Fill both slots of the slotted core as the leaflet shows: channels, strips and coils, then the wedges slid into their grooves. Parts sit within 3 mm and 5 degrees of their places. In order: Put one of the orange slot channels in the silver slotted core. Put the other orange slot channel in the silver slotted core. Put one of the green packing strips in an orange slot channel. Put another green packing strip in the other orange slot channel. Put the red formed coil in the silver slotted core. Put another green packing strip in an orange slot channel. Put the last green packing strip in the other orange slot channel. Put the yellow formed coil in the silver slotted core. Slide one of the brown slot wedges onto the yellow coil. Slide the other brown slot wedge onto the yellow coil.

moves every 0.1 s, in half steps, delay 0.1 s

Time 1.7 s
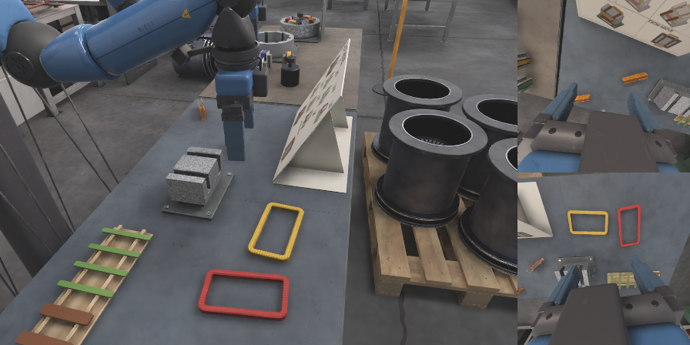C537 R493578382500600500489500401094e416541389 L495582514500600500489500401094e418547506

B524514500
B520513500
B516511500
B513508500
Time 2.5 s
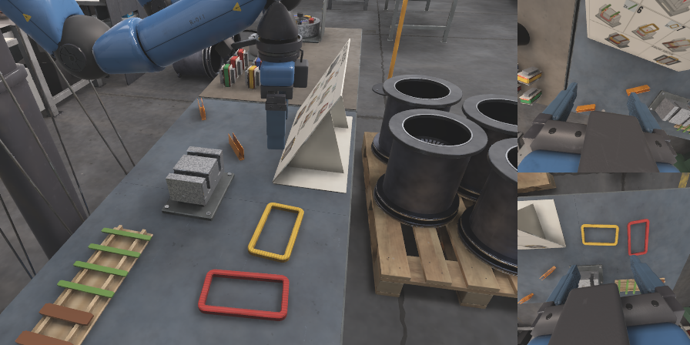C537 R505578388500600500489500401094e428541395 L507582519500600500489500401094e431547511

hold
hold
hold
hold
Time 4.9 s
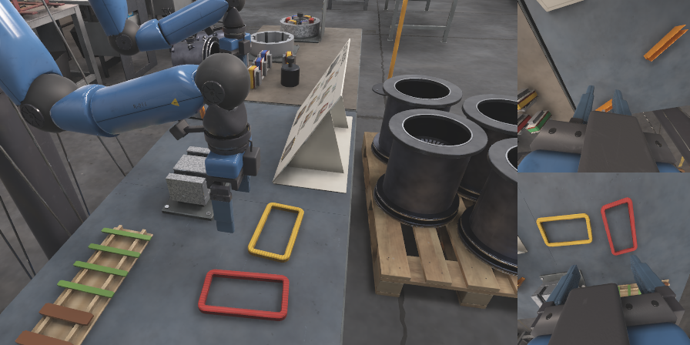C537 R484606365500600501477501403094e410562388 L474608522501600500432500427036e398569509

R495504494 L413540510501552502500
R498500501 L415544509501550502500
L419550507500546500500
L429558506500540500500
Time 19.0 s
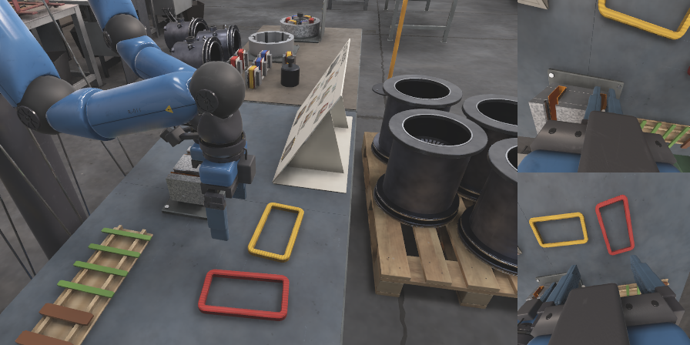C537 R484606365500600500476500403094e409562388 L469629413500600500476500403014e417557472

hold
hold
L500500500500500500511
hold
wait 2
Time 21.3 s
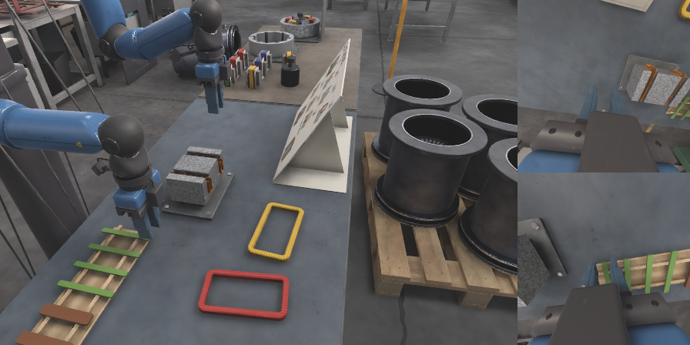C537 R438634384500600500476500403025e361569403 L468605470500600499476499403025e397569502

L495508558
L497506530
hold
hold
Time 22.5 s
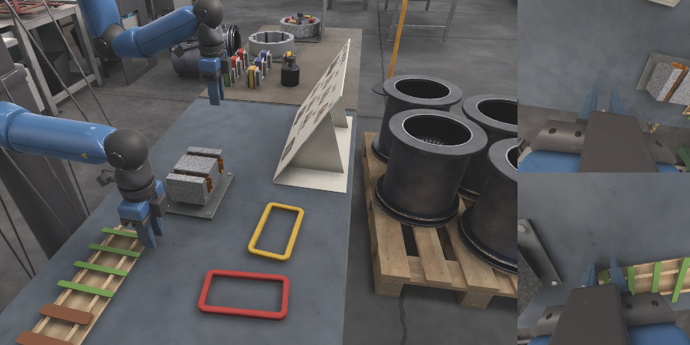C537 R438641384500600500476500403025e362569402 L467606481500600500476500403025e394570504

hold
R498500501500500500475
hold
hold
hold
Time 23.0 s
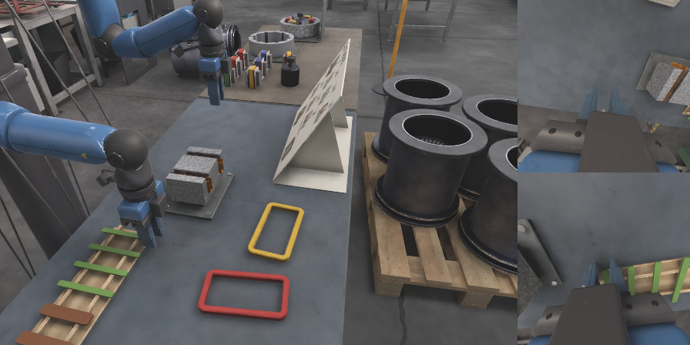C537 R438641384500600500476500403012e362569403 L467606481500600500476500403025e394570504

hold
hold
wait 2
R501476502
R505450506
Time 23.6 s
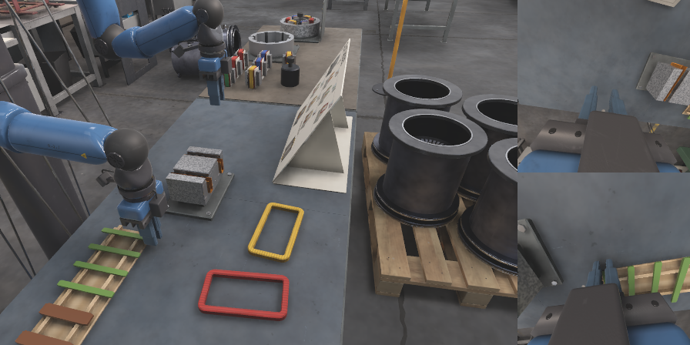C537 R438639384500600500476500403011e361569403 L467606481500600500476500403025e394570504

R517434521
R530428539
R543432555
R552442564
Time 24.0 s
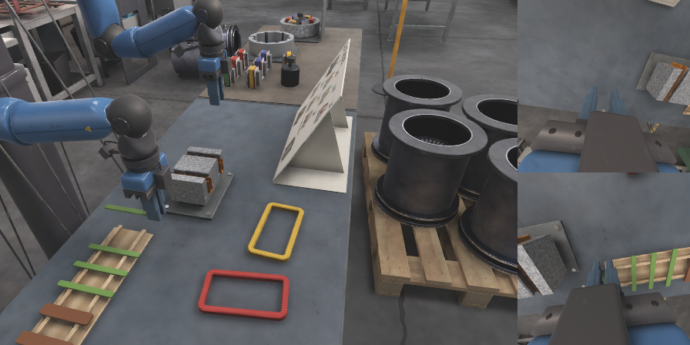C537 R443626390500600500476500403011e363569401 L467606481500600500476500403025e394570504

R557454570
R560462575
R561468577
R562476579
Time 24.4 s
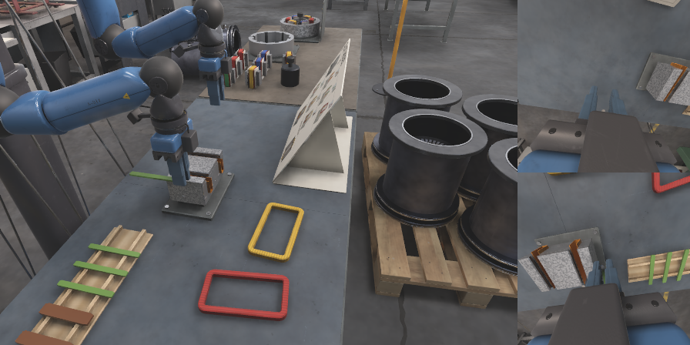C537 R457615408500600499476499403011e379570400 L467606481500600500476500403025e394570504

R564484580
R564490580
R560504575
R554518569
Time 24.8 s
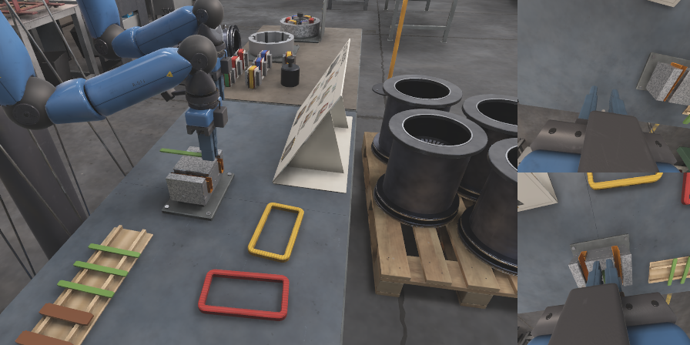C537 R471613425499600499476499403011e395567405 L467606481500600500476500403025e394570504

R537530547
R519536524
R506536508
R502528499
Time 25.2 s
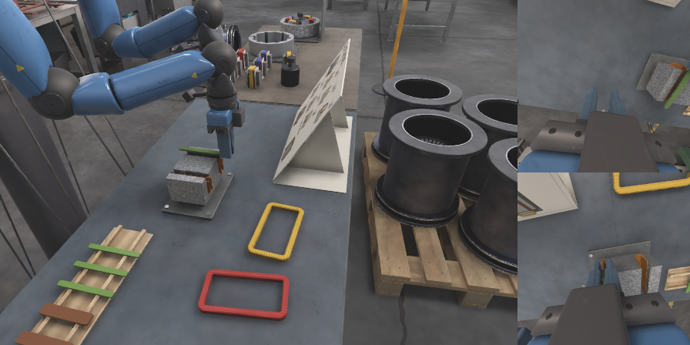C537 R477620432499600500476500403011e401566408 L467606481500600500476500403025e394570504

R499516498
hold
hold
R500500500
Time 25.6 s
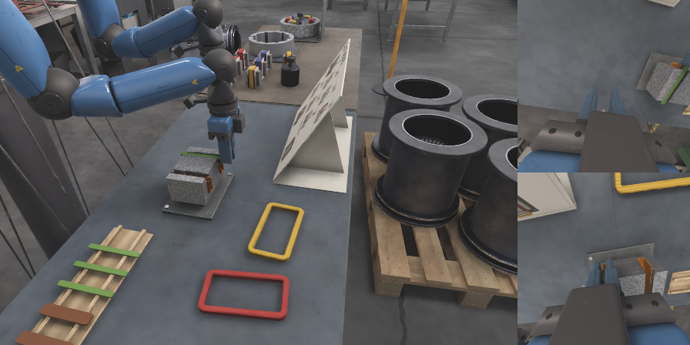C537 R477623432500600500476500403011e401566408 L467606481500600500476500403025e394570504

hold
hold
R499502498
R499508498
R500510500
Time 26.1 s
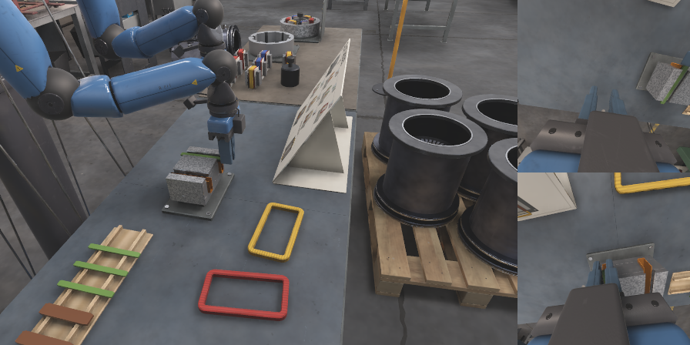C537 R476624432500600500476500403011e401566408 L467606481500600500476500403025e394570504

R500506500
hold
hold
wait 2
R498514501
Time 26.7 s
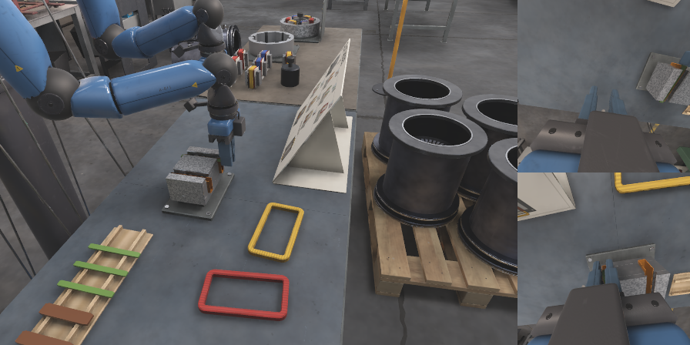C537 R476625432500600500476500403011e401566408 L467606481500600500476500403025e394570504

R498530501
R498534501
R498530501
R498518501
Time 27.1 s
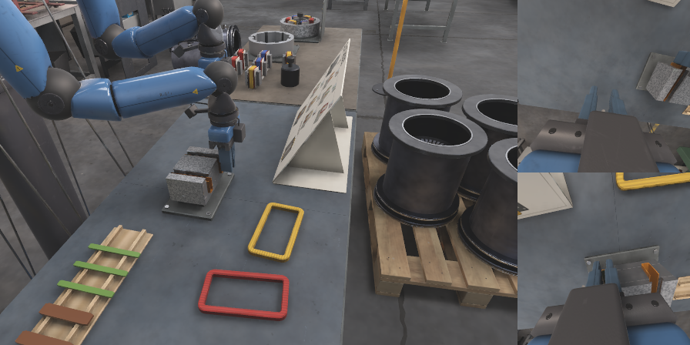C537 R476631432499600500476500403011e401566408 L467606481500600500476500403025e394570504

hold
hold
R500498500500498500511
hold
hold
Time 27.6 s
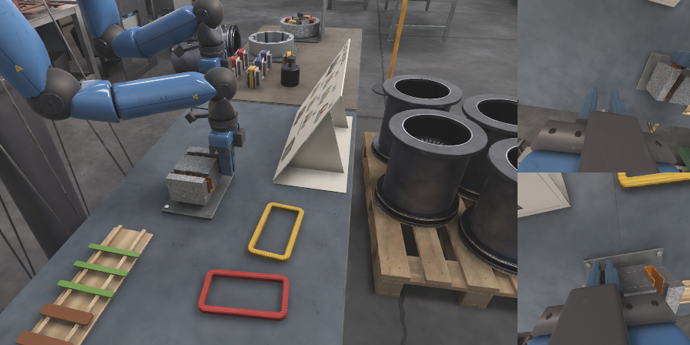C537 R476632432500600500477500403011e401566408 L467606481500600500476500403025e394570504

hold
hold
hold
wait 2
R502478499500500500503
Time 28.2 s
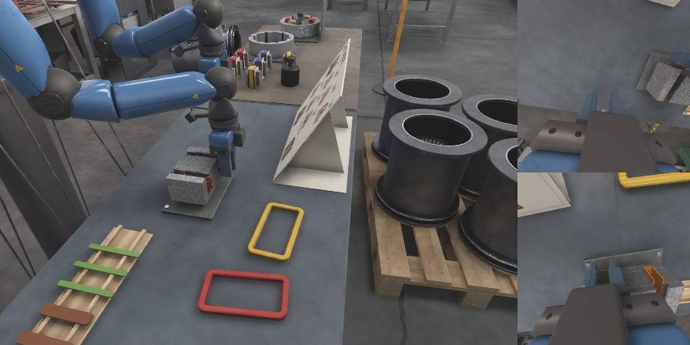C537 R476632432500600500477500403022e401566408 L467606481500600500476500403025e394570504

R504456498
R504446498
R502444495
R490448480
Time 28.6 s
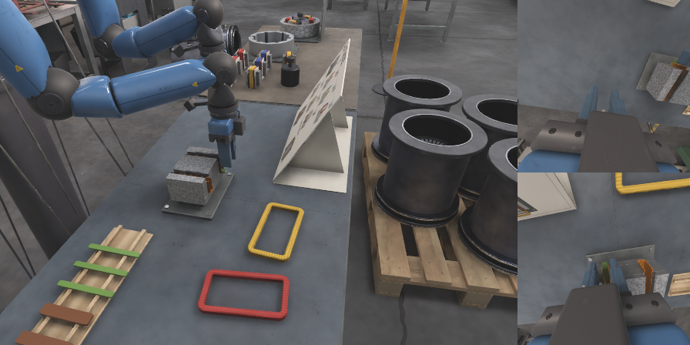C537 R477621432500600500477500403025e401566408 L467606481500600500476500403025e394570504

R475458463
R457474441500502500500
R446488422
R440498416
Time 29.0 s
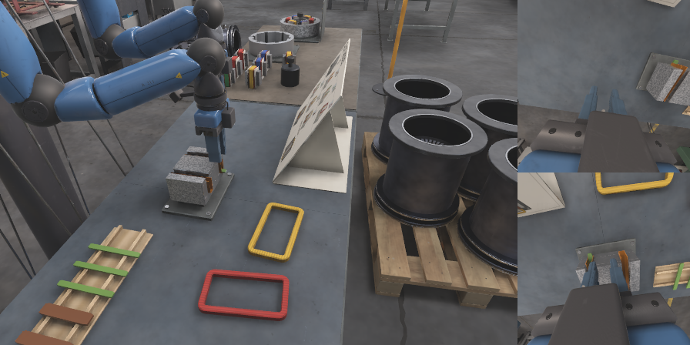C537 R469614419500600500476500403025e391568403 L467606481500600500476500403025e394570504

R438506417
R440514416
R441518418
R441522418
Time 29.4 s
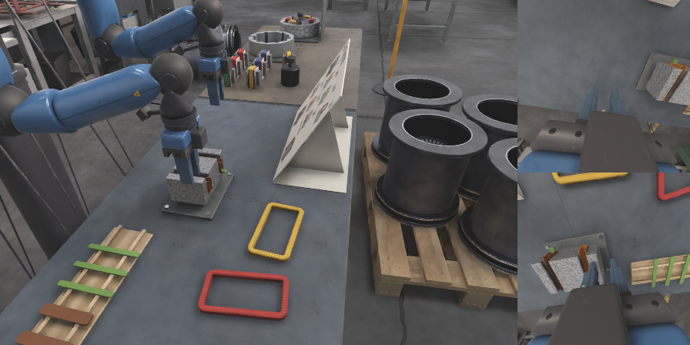C537 R455617401500600501476501403025e376570399 L467606481500600500476500403025e394570504

R441526418
R444530418
R445536420
R447544426
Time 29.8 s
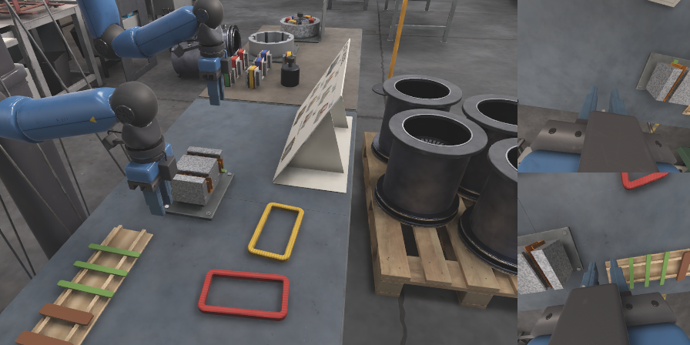C537 R444622385500600501476501403025e367570401 L467606481500600500476500403025e394570504

R454550434
R468548453
R481542476
R493526490
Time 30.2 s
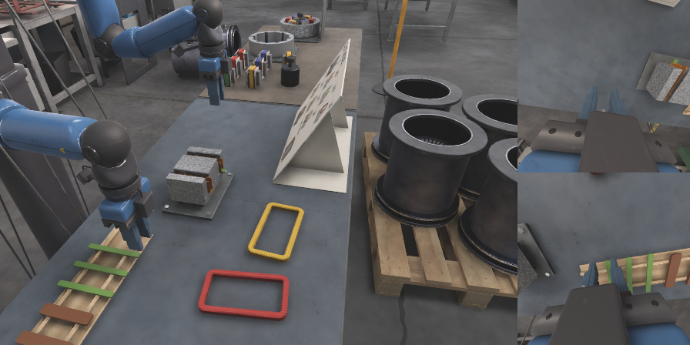C537 R435633372500600501476501403025e363569405 L467606481500600500476500403025e394570504

hold
R500500500
hold
R500502500500502500500
R500514500
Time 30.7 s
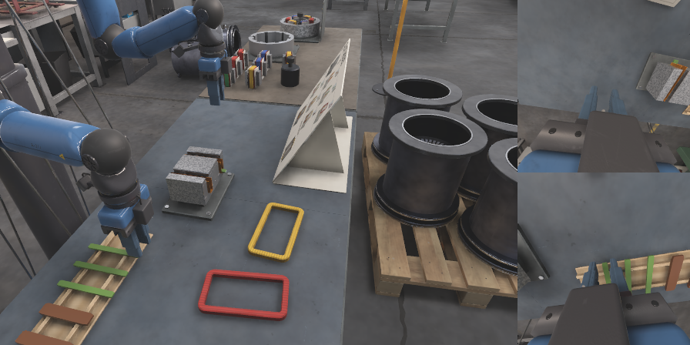C537 R435634372500600500476500403025e363569405 L467606481500600500476500403025e394570504

R500526500
R500528500
R500524500
R498514501
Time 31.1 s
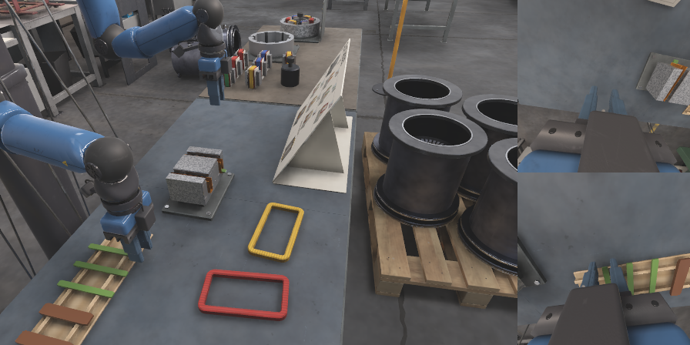C537 R435640372500600500475500403025e363569404 L467606481500600500476500403025e394570504

hold
R500500500
hold
R500500500500500500475
hold
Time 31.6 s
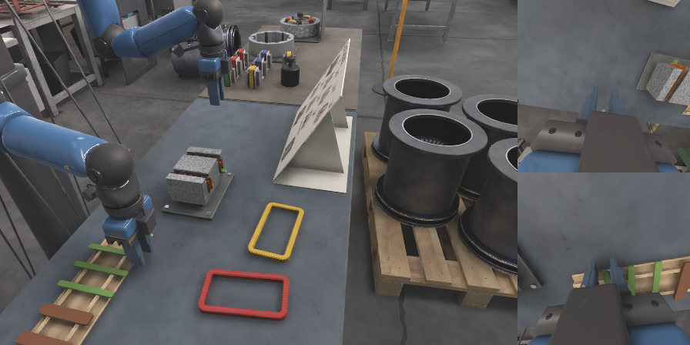C537 R435641372500600500475500403025e363569404 L467606481500600500476500403025e394570504

hold
hold
hold
hold
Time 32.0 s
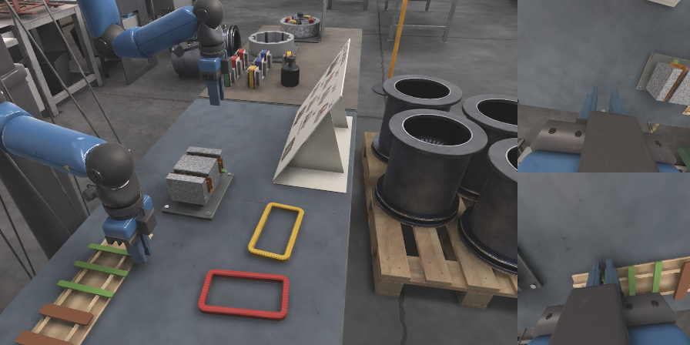C537 R435641372500600500475500403011e363569404 L467606481500600500476500403025e394570504

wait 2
R501474502
R505450506
R523438524
R540436545
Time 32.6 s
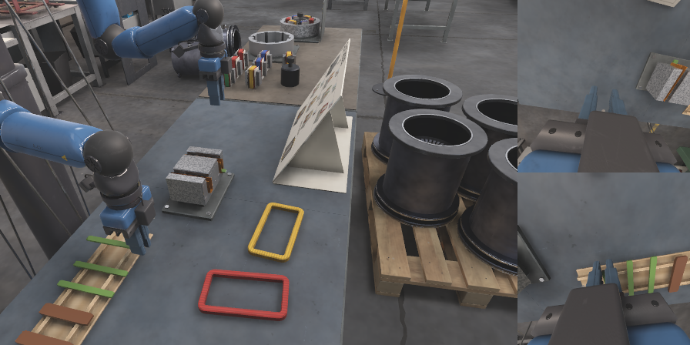C537 R437632375500600500475500403011e363569404 L467606481500600500476500403025e394570504

R554442558
R561452568
R565460573
R566466574
